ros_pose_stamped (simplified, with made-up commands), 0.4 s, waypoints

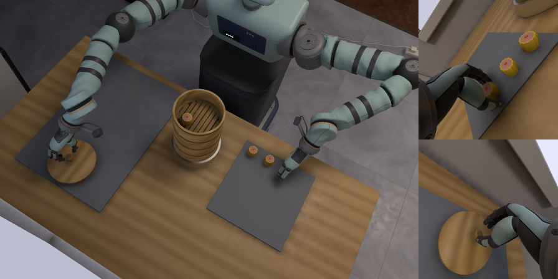R 801 -243 889, 0 1 -100, 93 -37 0, 28, tips 12 19 104, 18 60 106, 4 59 105. L 460 353 823, 0 0 -100, -98 18 0, 43, tips 12 -12 104, 18 -67 105, 3 -68 105. Base. Camera 1006 289 1916, -41 -17 -89, -50 86 7
right_pose: {position: {x: 0.8005, y: -0.2431, z: 0.8890}, orientation: {x: -0.829, y: -0.560, z: -0.002, w: 0.003}}
right_gripper: {position: 0.0283}
right_thumb: {thumb_x: 0.0125, thumb_y: 0.0187, thumb_z: 0.1042}
right_index: {index_x: 0.0176, index_y: 0.0596, index_z: 0.1056}
right_middle: {middle_x: 0.0038, middle_y: 0.0595, middle_z: 0.1050}
left_pose: {position: {x: 0.4605, y: 0.3529, z: 0.8234}, orientation: {x: 0.642, y: -0.767, z: 0.001, w: 0.002}}
left_gripper: {position: 0.0430}
left_thumb: {thumb_x: 0.0122, thumb_y: -0.0118, thumb_z: 0.1044}
left_index: {index_x: 0.0176, index_y: -0.0672, index_z: 0.1054}
left_middle: {middle_x: 0.0033, middle_y: -0.0676, middle_z: 0.1051}
base: {forward: 0.0000, left: 0.0000, turn_left: 0.000}

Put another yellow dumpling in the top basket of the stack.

right_pose: {position: {x: 0.8002, y: -0.2433, z: 0.8895}, orientation: {x: -0.829, y: -0.560, z: -0.002, w: 0.003}}
right_gripper: {position: 0.0284}
right_thumb: {thumb_x: 0.0125, thumb_y: 0.0188, thumb_z: 0.1042}
right_middle: {middle_x: 0.0038, middle_y: 0.0596, middle_z: 0.1051}
left_pose: {position: {x: 0.4601, y: 0.3524, z: 0.8227}, orientation: {x: 0.642, y: -0.767, z: 0.001, w: 0.001}}
left_gripper: {position: 0.0387}
left_thumb: {thumb_x: 0.0122, thumb_y: -0.0157, thumb_z: 0.1044}
left_index: {index_x: 0.0176, index_y: -0.0642, index_z: 0.1054}
left_middle: {middle_x: 0.0033, middle_y: -0.0647, middle_z: 0.1051}
base: {forward: 0.0002, left: -0.0001, turn_left: 0.000}
